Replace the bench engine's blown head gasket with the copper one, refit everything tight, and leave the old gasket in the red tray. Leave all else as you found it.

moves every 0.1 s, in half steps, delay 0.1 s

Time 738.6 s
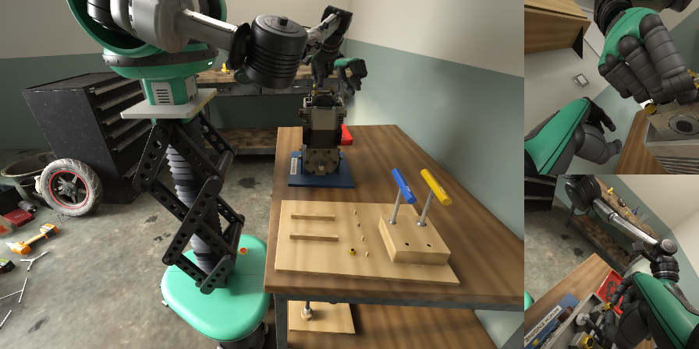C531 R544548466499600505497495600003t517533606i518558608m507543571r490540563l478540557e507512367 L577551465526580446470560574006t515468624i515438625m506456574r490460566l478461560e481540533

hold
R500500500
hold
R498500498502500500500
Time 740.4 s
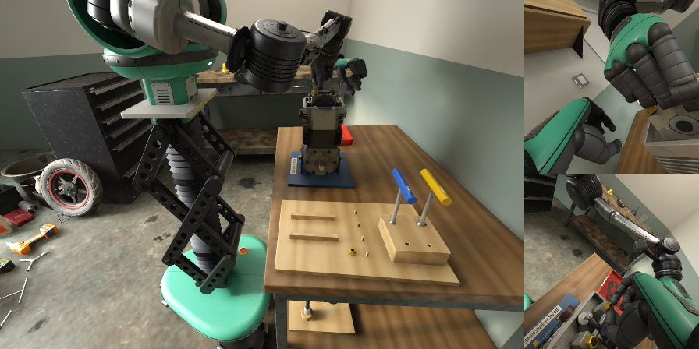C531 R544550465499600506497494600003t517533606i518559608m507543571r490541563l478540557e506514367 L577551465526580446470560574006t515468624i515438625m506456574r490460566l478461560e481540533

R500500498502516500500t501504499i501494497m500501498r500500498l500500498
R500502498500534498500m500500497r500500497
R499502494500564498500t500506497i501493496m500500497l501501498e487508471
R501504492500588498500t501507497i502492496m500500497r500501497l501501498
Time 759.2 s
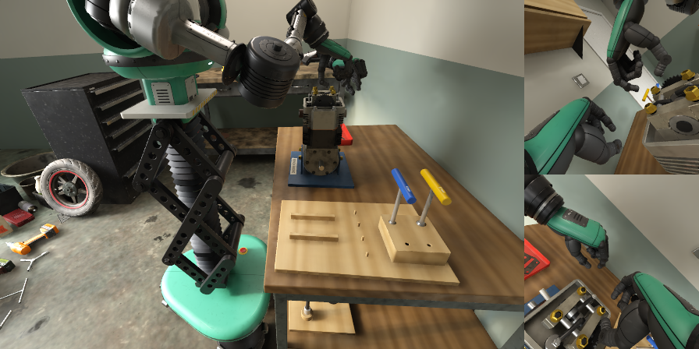C531 R554544448503600500600497507030t518518618i516580622m505545593r490538578l480537565e503520367 L577551465526580446470560574006t515468624i515438625m506456574r490460566l478461560e481540533

Rt498484499i504511499m500537512r499558520l492561525
Rt499493498i503503499m500520500r501529502
Rt499497499m500508499r500513498l500520494
Rl500510495
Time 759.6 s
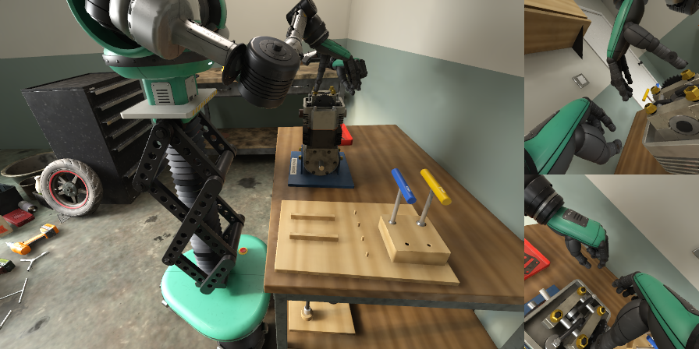C531 R554544448503600500600497507096t516489623i521604625m504603625r488601623l472597606e503520367 L577551465526580446470560574006t515468624i515438625m506456574r490460566l478461560e481540533

Rt500493497m500508498r499508498l500504498
Rt500491496m500508498r499508498l498502499
Ri501503499m500508498r499508497l497502499
Rt500497499m500508498r499507497l498502499
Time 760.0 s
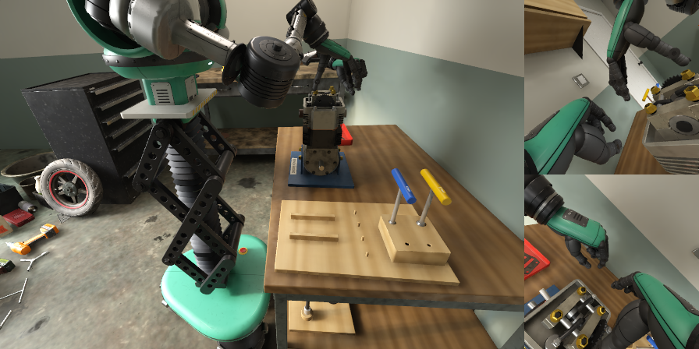C531 R554544448503600500600497507096t515483621i521602626m504611624r487611621l472603603e503520367 L577551465526580446470560574006t515468624i515438625m506456574r490460566l478461560e481540533

Rt502499500m500508497r499507497l499502499
Rm500508497r499507496l500502499
Rt500499500i500503499m500506498r499507496l499502499
Rm500504499r499507496l499502499
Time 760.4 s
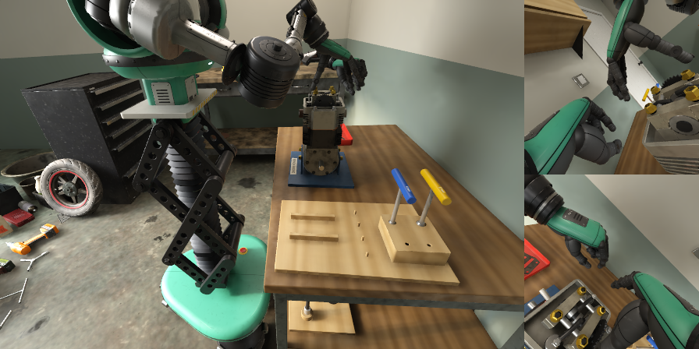C531 R554544448503600500600497507096t517479620i522602626m504621620r486620617l470605602e503520367 L577551465526580446470560574006t515468624i515438625m506456574r490460566l478461560e481540533

Ri500503499m500503499r500506497l499502498
Ri500503499m500503499r500504498l500502498
Ri500503499r500503498
Ri500503499m500502500
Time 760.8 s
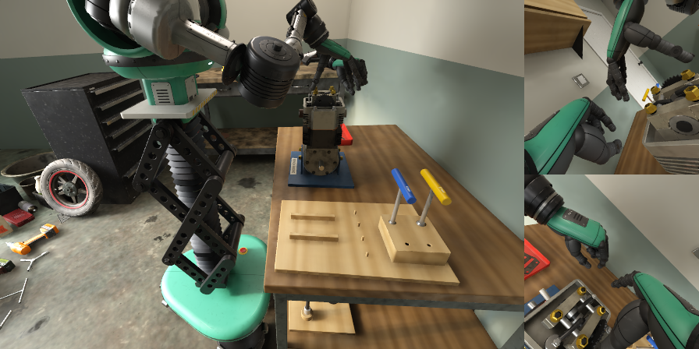C531 R554544448503600500600497507096t516479619i522605625m504627619r485628612l469605602e503520367 L577551465526580446470560574006t515468624i515438625m506456574r490460566l478461560e481540533

Ri500503499m500502500l499502499
R500498498i500511495m500506498l498506496
R503482490498496500500m500506498
R510466477498490498500l498507495
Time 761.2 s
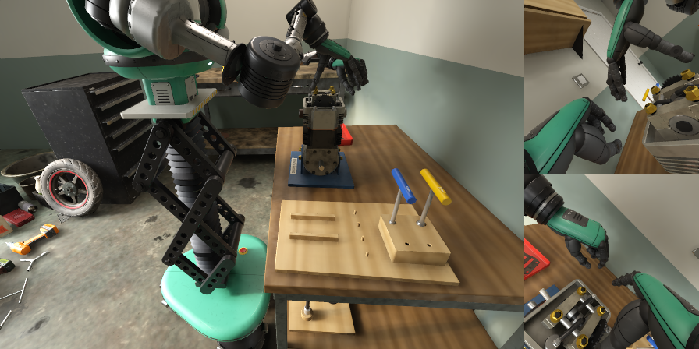C531 R554544448503600500600497507096t516479619i522610623m504630618r485630611l469608600e503520367 L577551465526580446470560574006t515468624i515438625m506456574r490460566l478461560e481540533

R523478448493476495500l498506495e491480445
R533506419491462493500e474486412
R541526398487452491500
R543532394487450491500l500501499
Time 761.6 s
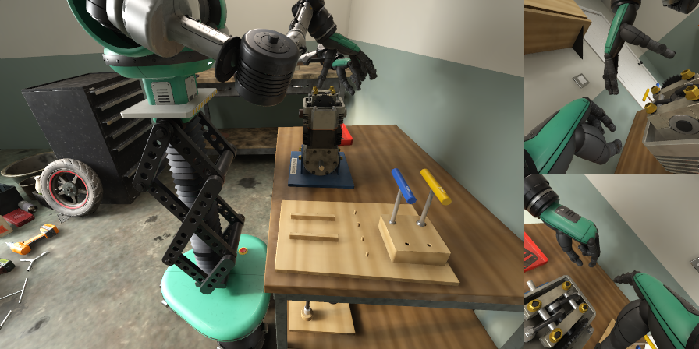C531 R560541436507600496596494526096t516479619i522616620m504635617r485630611l466616594e499517352 L577551465526580446470560574006t515468624i515438625m506456574r490460566l478461560e481540533

R543532394489450491500
R543532396489450491500
R543532396487450491500
R543534394487450489500
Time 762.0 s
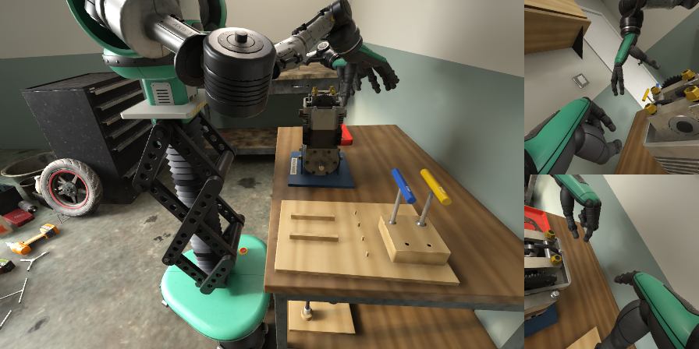C531 R568547418515599492583492555096t516479619i522616620m504635617r485630611l466615594e491515340 L577551465526580446470560574006t515468624i515438625m506456574r490460566l478461560e481540533

R543534394487450489500
R542534392489450491500
R543532394487450491500
R543532394487450491500
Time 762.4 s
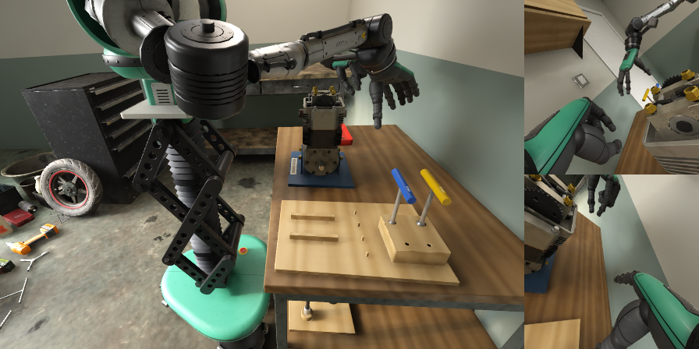C531 R578555394526596491556493583096t516479619i522616620m504635617r485630611l467615594e484512330 L577551465526580446470560574006t515468624i515438625m506456574r490460566l478461560e481540533

R541532396487450489500
R541532396487450491500
R541536400487450491500
R538540408489454491500
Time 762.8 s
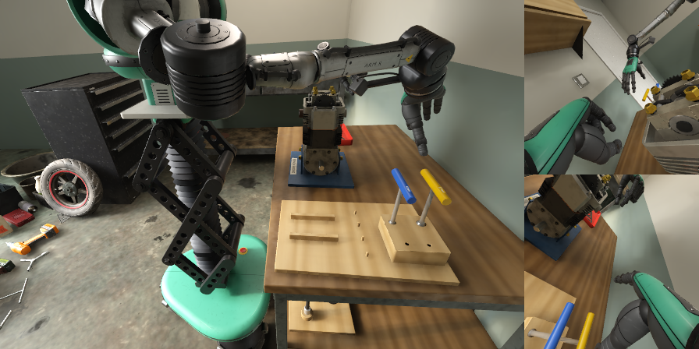C531 R586560376534594493529497596096t516479619i522616620m504635617r485630611l467615594e485513332 L577551465526580446470560574006t515468624i515438625m506456574r490460566l478461560e481540533

R526546435493468493500
R513548467496484496500
R503532488496494498500
R500514496
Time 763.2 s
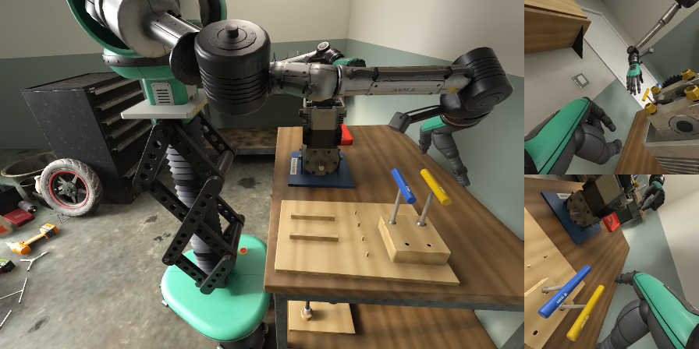C531 R592569362540592497506500600096t516479619i522616620m504635617r485630611l467615594e492514340 L577551465526580446470560575006t515468624i515438625m506456574r490460566l478461560e481540533

hold
hold
hold
R496516500500502500500
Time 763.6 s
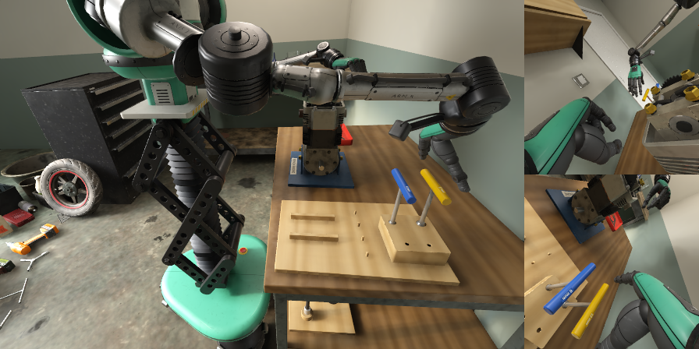C531 R592571362540592497505501600096t516479619i522616620m504635617r485630611l467615594e492514341 L577551465526580446470560574006t515468624i515438625m506456574r490460566l478461560e481540533

R492530501500504500500
R492540501500504500500
R498536500
R504532500500502500500
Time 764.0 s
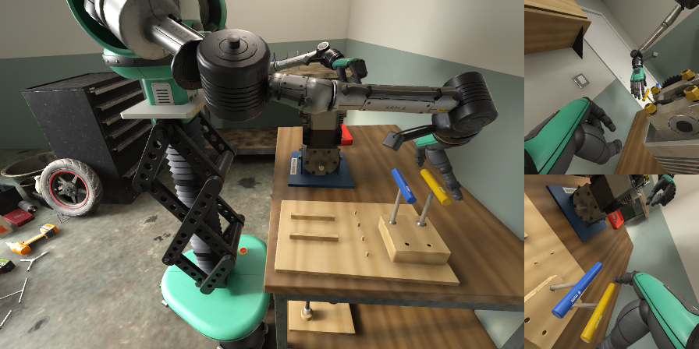C531 R591577362540591496508501600096t516479619i522616620m504635617r485630611l467615594e491517341 L577551465526580446470560574006t515468624i515438625m506456574r490460566l478461560e481540533

R506524499
R506514499
hold
hold
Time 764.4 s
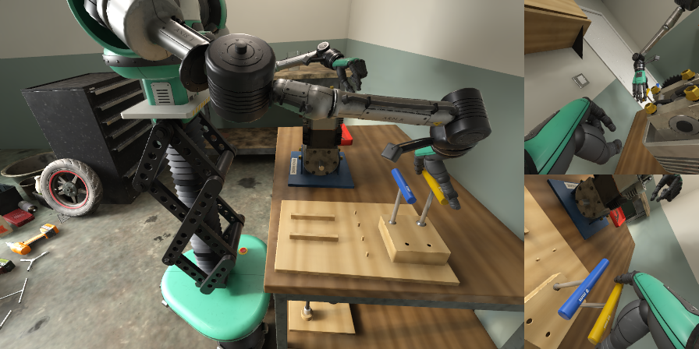C531 R592581362540592495508501600096t516479619i522616620m504635617r485630611l467615594e493518344 L577551465526580446470560574006t515468624i515438625m506456574r490460566l478461560e481540533

hold
hold
R500500500498508500500
R500500500498514500500e488498483
R498500500500512500500
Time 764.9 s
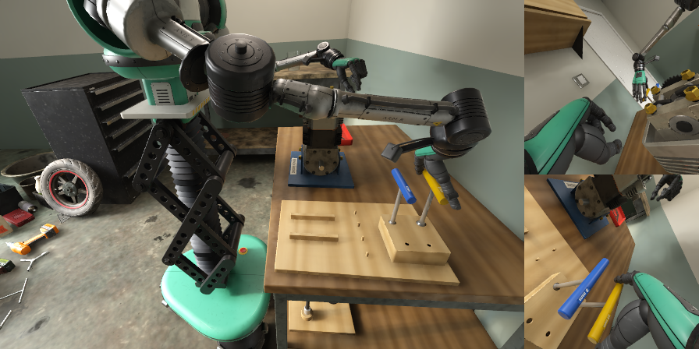C531 R592581362540591494510502599096t516479619i522616620m504635617r485630611l467615594e493518343 L577551465526580446470560574006t515468624i515438625m506456574r490460566l478461560e481540533

hold
hold
hold
R500500502500508502500
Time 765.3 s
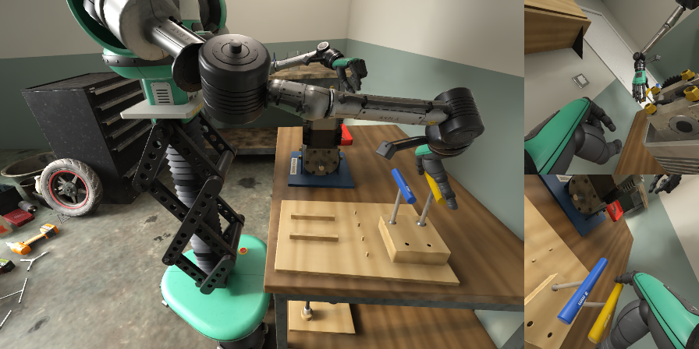C531 R592581362540592492515502599096t516479619i522616620m504635617r485630611l467615594e491518341 L577551465526580446470560574006t515468624i515438625m506456574r490460566l478461560e481540533

R500502502500514502500
R498502502500512500500
R498500500500506500500
hold
